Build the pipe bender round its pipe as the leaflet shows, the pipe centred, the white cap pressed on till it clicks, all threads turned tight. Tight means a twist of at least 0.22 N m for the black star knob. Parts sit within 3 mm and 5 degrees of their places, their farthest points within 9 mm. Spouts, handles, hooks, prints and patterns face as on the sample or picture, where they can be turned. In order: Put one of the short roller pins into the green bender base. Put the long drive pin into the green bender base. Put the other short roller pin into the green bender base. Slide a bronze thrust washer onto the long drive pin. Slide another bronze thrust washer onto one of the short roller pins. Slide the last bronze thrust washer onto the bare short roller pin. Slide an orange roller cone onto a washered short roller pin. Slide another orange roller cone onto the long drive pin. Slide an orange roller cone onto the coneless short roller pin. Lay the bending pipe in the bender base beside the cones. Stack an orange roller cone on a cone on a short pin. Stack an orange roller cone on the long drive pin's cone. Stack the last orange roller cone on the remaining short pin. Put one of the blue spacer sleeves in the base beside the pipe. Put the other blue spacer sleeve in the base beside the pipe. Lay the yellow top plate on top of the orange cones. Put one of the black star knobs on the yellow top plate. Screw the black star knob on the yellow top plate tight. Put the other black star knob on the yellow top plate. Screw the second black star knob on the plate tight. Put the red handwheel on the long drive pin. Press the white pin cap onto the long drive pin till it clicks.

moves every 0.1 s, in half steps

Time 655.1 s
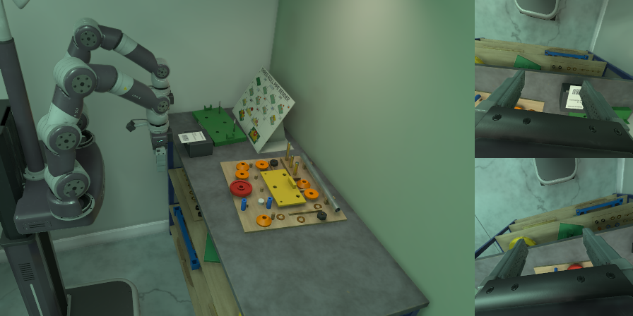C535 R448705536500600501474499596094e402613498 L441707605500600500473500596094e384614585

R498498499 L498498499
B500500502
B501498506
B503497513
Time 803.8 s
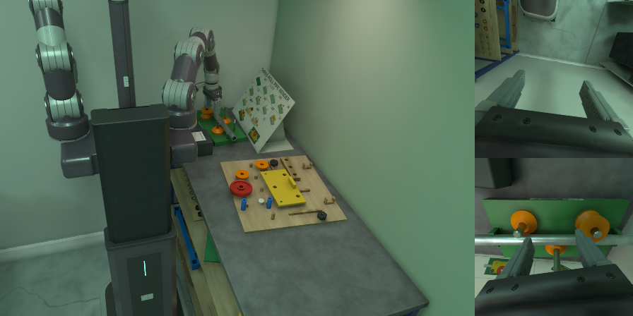C535 R489737691507600507440499580071e476630641 L341677619500600500405500467094e363585564

R534508393499482501500
R535510391499484501500
R537510393499486501500
R538508391497488500500
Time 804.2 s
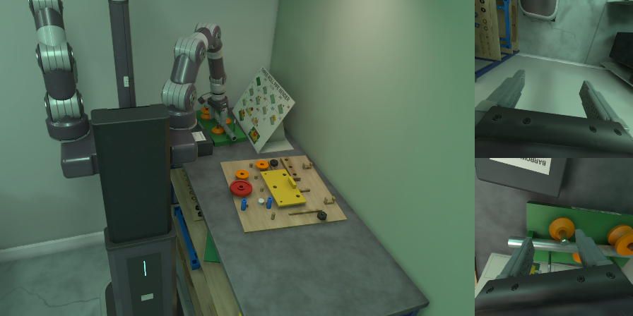C535 R495739673505600507432498573071e482623632 L341677619500600500405500467094e363585564

R538508391497490500500
R538510391499492501500
R540510393
R540510395
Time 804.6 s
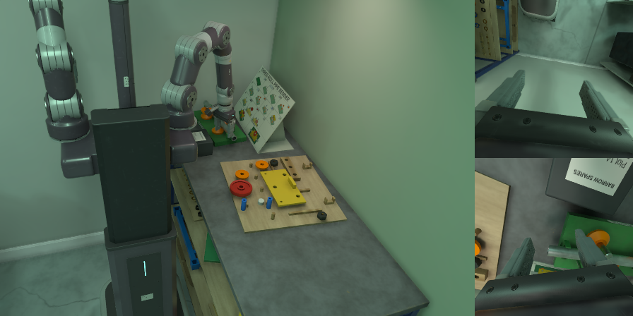C535 R505742648504600507427498568071e491620623 L341677619500600500405500467094e363585564

R540510395499502499500
R541510394500504497500e534504429 Le499500499
R544510394501508499500e523510415 Le500498500
R544510391501510499500e520514412 Le499498501
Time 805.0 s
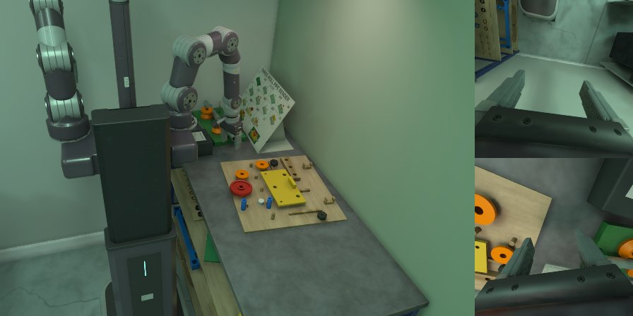C535 R514744628505600508429498570071e497621609 L341677619500600500405500467094e363585564

R543514393499512499500e521516422 Le500496500
R543520395497514497500e523520429 Le501498501
R544524397497516497500e524524434 Le500498500
R537528410499514496500
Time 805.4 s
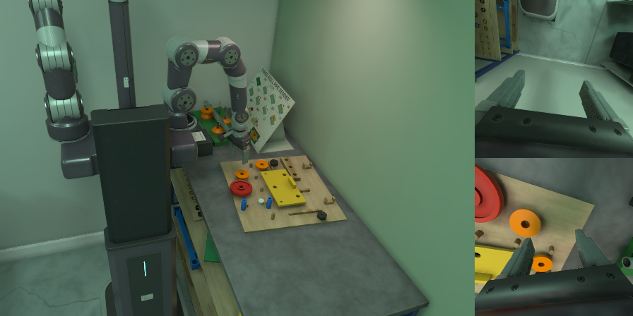C535 R522747609506600507435498576071e500625592 L341677619500600500405500467094e363584564

R527530431499512499500
R516526456499508499500
R506514480
hold
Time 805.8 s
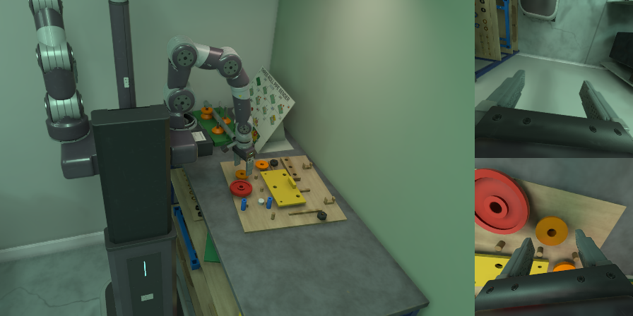C535 R527753597507599507440499580071e501630586 L341677619500600500405500467094e363584564

hold
R499498499
hold
R500506497
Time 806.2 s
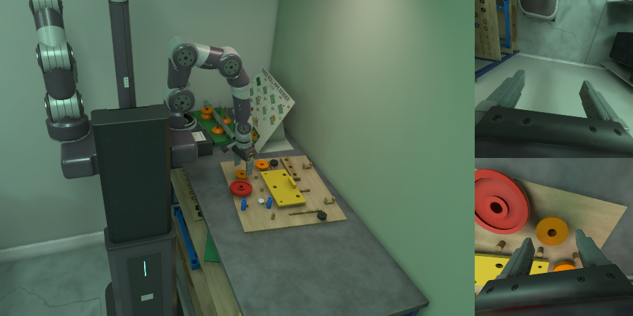C535 R527753597508600506440500580071e502630586 L341677619500600500405500467094e363584564

R500518494499500499500e513514501
R500526494e514522503
R499530496e510528501 Le500502497
R497526497e508526500
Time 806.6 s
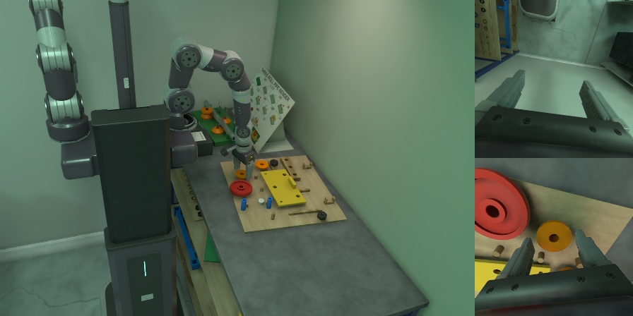C535 R527757596508600506440500580071e504634587 L341677619500600500405500467094e363585564

R499514499
R499508499
hold
hold
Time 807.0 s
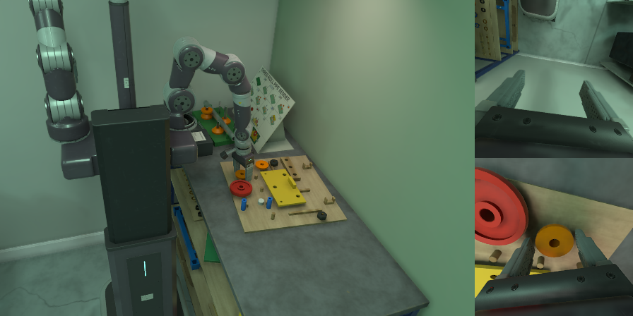C535 R527760596508600506440500580071e505637587 L341677619500600500405500467094e363584564

hold
R499498499500500500460
R500498500500500500460
R497498500500500500460
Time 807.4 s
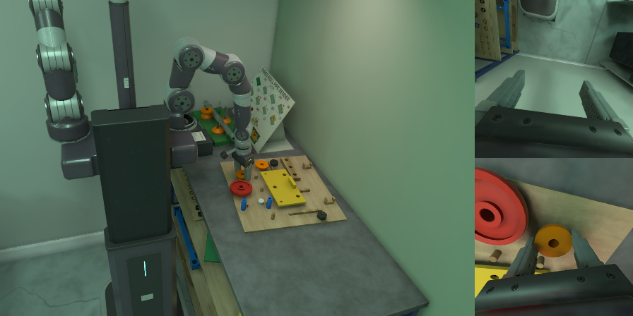C535 R527760596508600506440500580058e505636587 L341677619500600500405500467094e363584564

R497498500500500500490
R499498499500500500490
R500498500500500500490
hold
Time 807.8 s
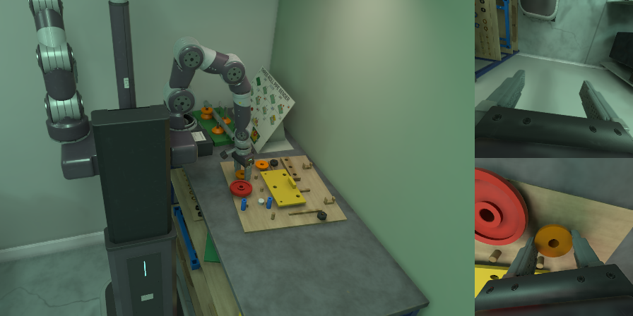C535 R527760596508600505440500580058e505636587 L341677619500600500405500467094e363584564

Re487504496 Le500498500
hold
R499496499
R499476499
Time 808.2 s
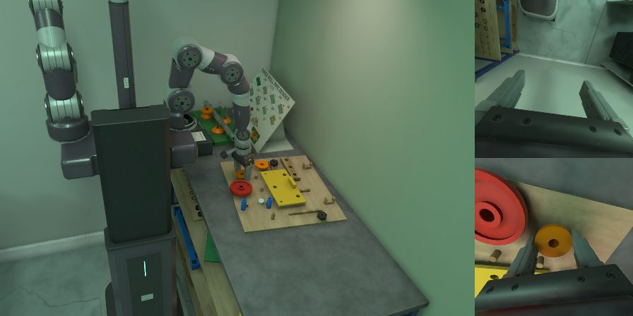C535 R527760596508600505440500580058e503637587 L341677619500600500405500467094e363584564

R499452504
R491444531500494500500
R483446562500486500500e484454538
R477454588500482503500
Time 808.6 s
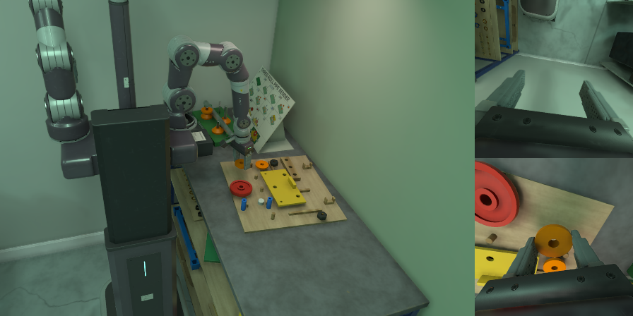C535 R525749604508599506435501576058e502627591 L341677619500600500405500467094e363584564

R476458603500482503500
R474464610501484501500
R473464615500486500500
R474468613500488500500
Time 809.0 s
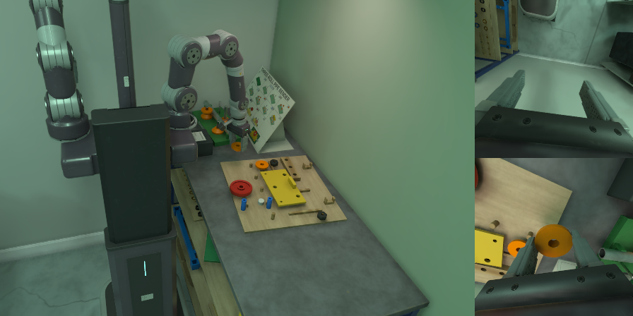C535 R520742624507600506428501570058e497621604 L341677619500600500405500467094e363583565

R474470613501492501500
R476470615501496501500
R474470613
R476470615
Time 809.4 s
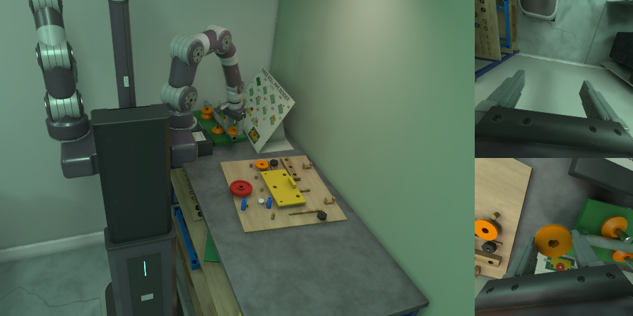C535 R515736650507600505426502567058e491620615 L341677619500600500405500467094e363583565

R477472613503502500500
R477472613503506500500
R477472613503510500500
R476472615503512500500
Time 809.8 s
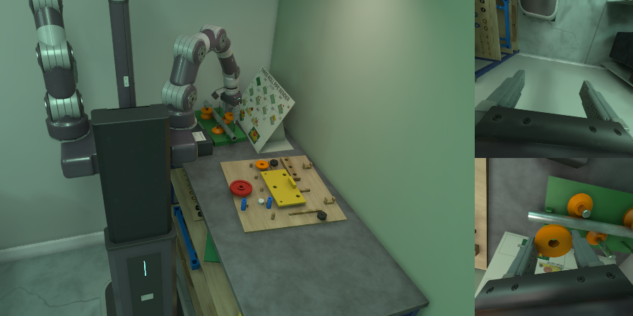C535 R510730674507600505429501571058e486623625 L341677619500600500405500467094e363583565

R477474613501512499500
R477478613501514499500
R477486613503516500500
R480498596504514501500
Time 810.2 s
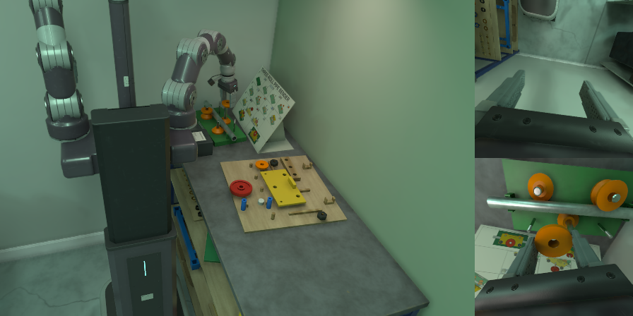C535 R505726697508600505437501578058e483632637 L341677619500600500405500467094e363583565

R486508571503510500500
R491508537504506499500
R496502513
hold
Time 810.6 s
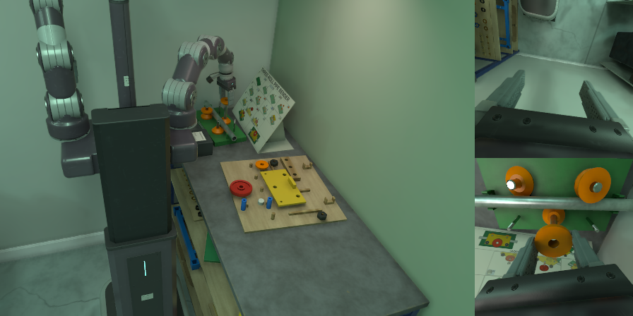C535 R504728704508599506440500580058e482638642 L341677619500600500405500467094e363583564

hold
R497506497
R499514499500500503500
R499516499e506508508 Le500500500
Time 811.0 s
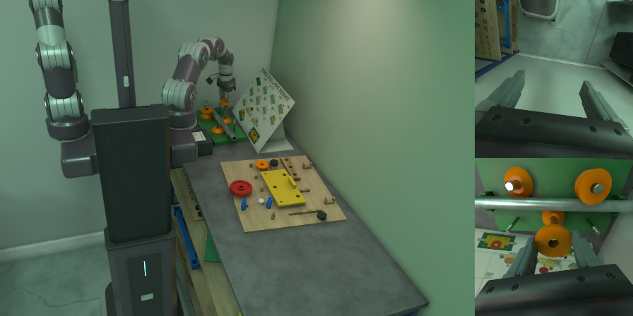C535 R504730704507600506440500580058e482640642 L341677619500600500405500467094e363583564

R500514497e501504507
R499520496e501512507
R497528497e501522507
R497542497
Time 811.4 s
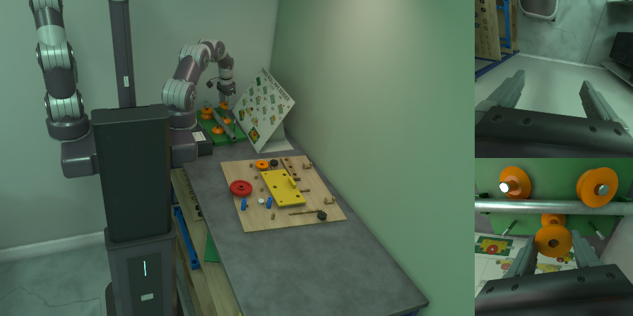C535 R504735704507600506440500580058e483642644 L341677619500600500405500467094e363584564

R497552497
R500554497
R500548497
R500534497
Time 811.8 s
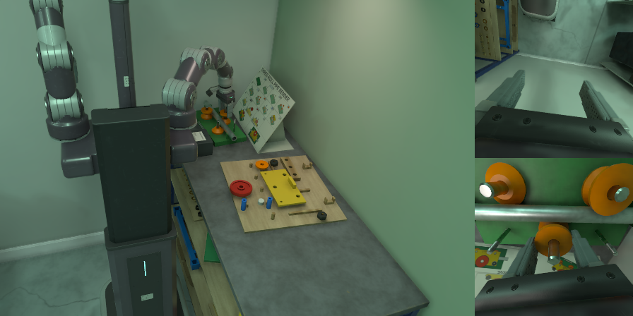C535 R504747704507600506440500580058e484651645 L341677619500600500405500467094e363584564

R497520497
R497506497
hold
hold
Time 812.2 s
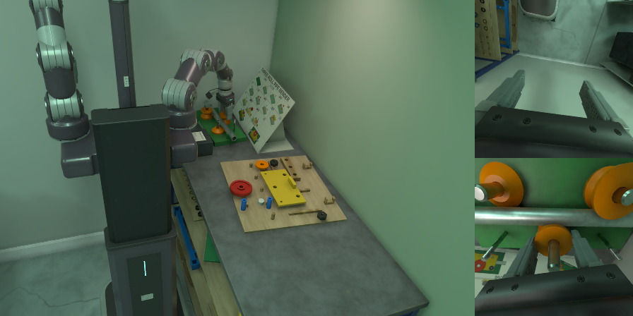C535 R504749704507600506440499580058e484653646 L341677619500600500405500467094e363584564

hold
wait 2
R499496496
hold
hold
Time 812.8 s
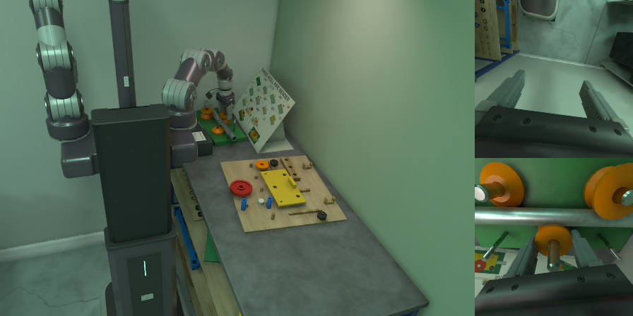C535 R504748704507600506440499580058e484653646 L341677619500600500405500467094e363584564

hold
R500496497500500500510
hold
R497496497
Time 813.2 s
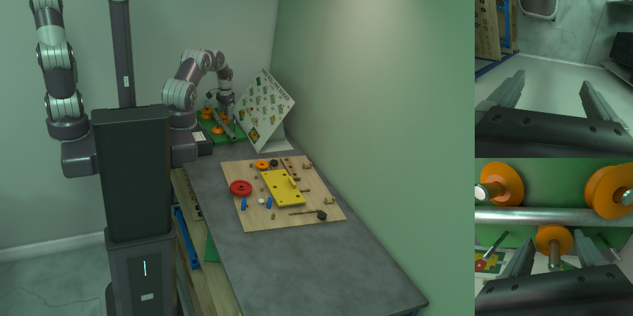C535 R504748704507600506440499580068e484653646 L341677619500600500405500467094e363584564

hold
R499482499
R500456497
R500428497500500500503
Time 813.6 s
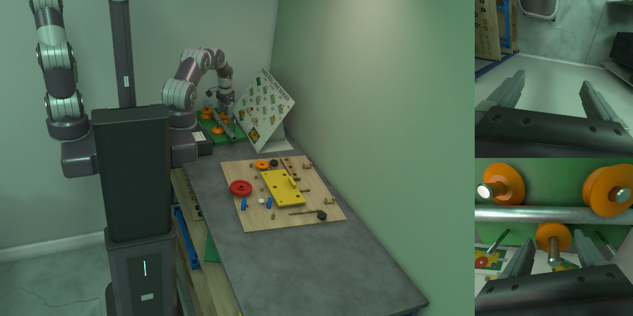C535 R504746704507600506440499580068e483650645 L341677619500600500405500467094e363584564

R500412494
R510422476500506500500
R524452445499516501500
R538484417499524504500
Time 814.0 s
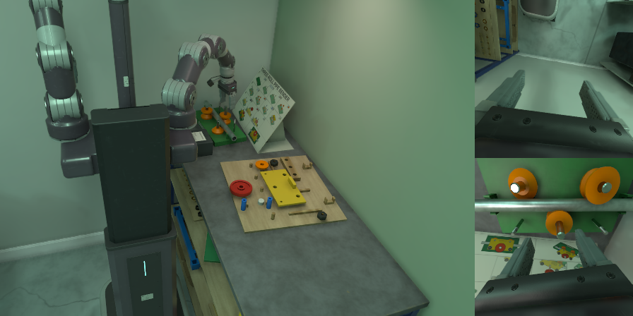C535 R506730699507600506444499583071e484636641 L340677619500600500405500467094e363584564

R545502404499530504500
R548510398499532504500
R547516397499534504500
R547518397499534504500
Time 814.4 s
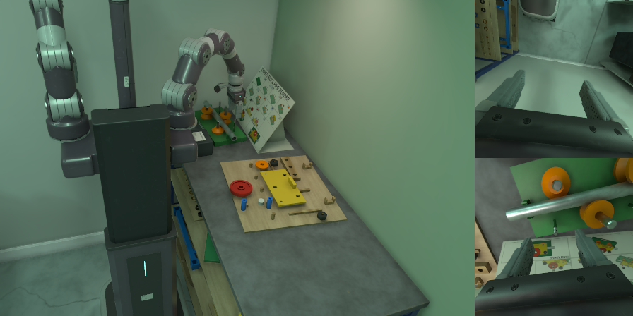C535 R516733679505600505464498593071e491628631 L341677619500600500405500467094e363584564

R547520400497536503500
R548520401497538503500
R547520402499538501500
R544522402499538501500
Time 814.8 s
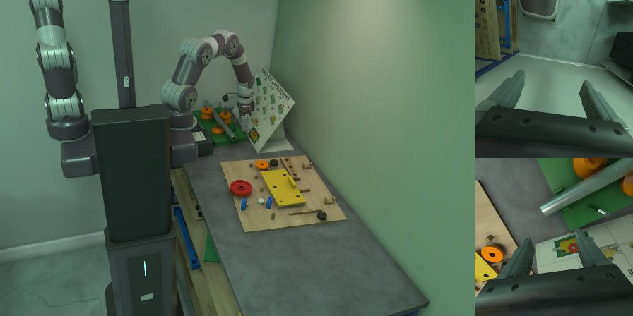C535 R527737659503600503489498599071e499626623 L341677619500600500405500467094e363584565

R544520405499538501500
R544520408499538501500
R544520411499538501500
R543522412499540501500
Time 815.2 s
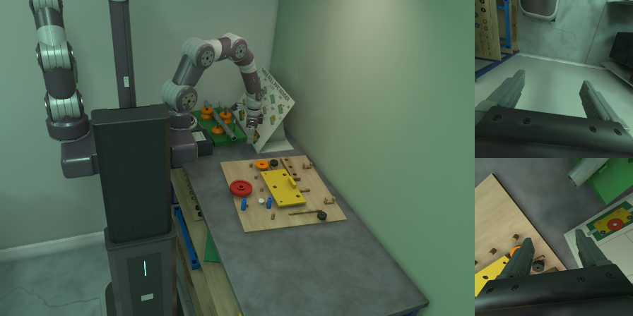C535 R535741643502600502513498599071e507627614 L341677619500600500405500467094e363584565

R541524414499540501500
R540528415499538501500
R541532417499538501500
R537534427499534501500
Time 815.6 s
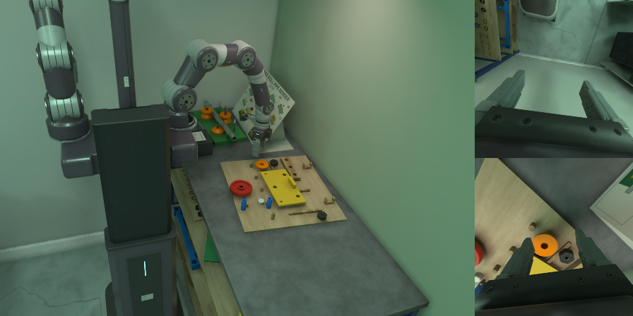C535 R544747626501600501540499592071e515631605 L341677619500600500405500467094e363584565

R527534442497526500500
R517526463499516499500
hold
R501502496
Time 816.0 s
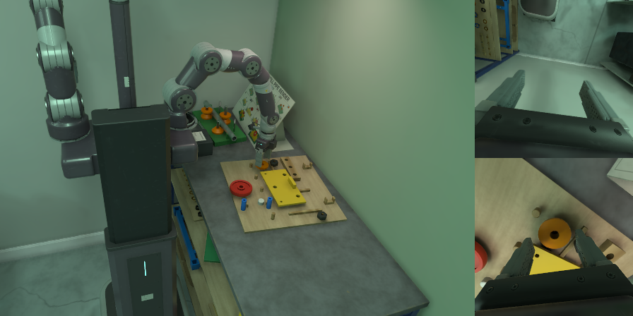C535 R549753615500600500554500584071e519635601 L341677619500600500405500467094e363584565

hold
hold
hold
hold
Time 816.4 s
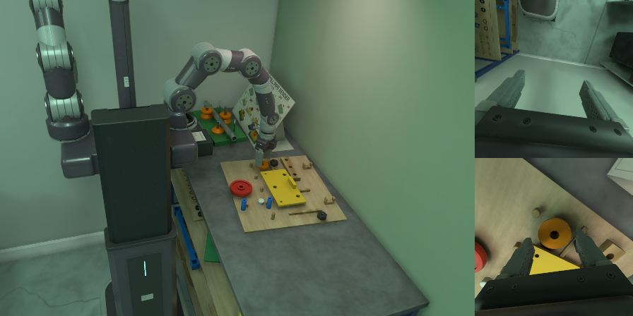C535 R549753615500600500554500584071e519636601 L341677619500600500406500467094e363584565

R500500500
hold
hold
hold
R496514501
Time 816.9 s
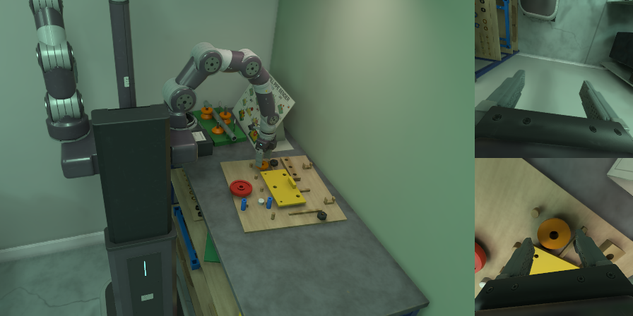C535 R549754615500600500554500584071e519636601 L341677619500600500405500467094e363584565

R494530503503502500500
R496530501
R499518501
R499506499
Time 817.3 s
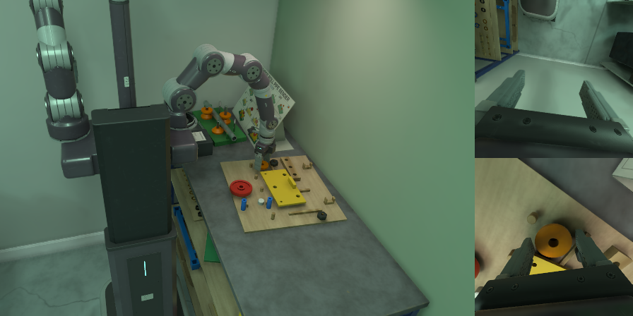C535 R549759616500600501555499583071e521641602 L341677619500600500405500467094e363584565

hold
R497498497
R499498499500500500460
R499498499500500500460
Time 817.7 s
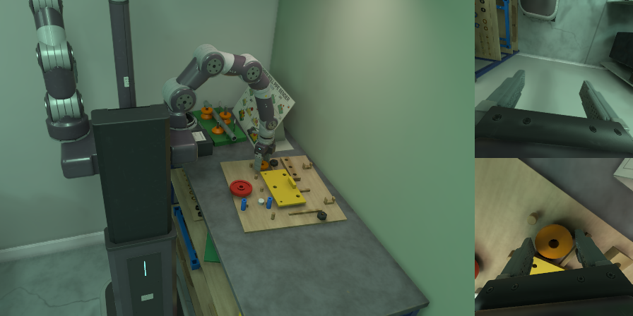C535 R549760616500600501555499583070e521641601 L341677619500600500405500467094e363584565

R499498499500500500460
R499498499500500500490
R499498499500500500490
R499498499500500500490
R497494500
R497474500
